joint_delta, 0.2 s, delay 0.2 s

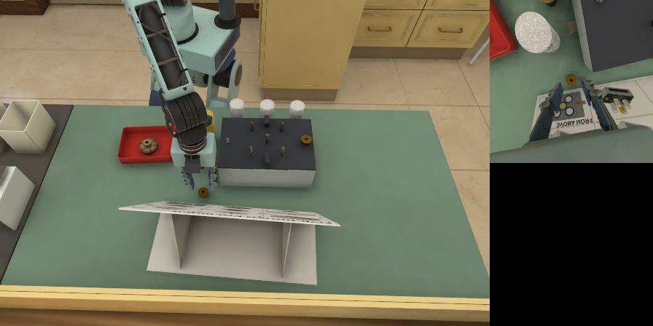R joints -18 41 23 99 -22 45 30, 454 293 66, 0 0 -100, -37 93 0, 44. Torso joints 348. Camera 838 583 858, -51 -22 -83, -39 92 0

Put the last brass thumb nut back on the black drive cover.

R493510491503493483509500
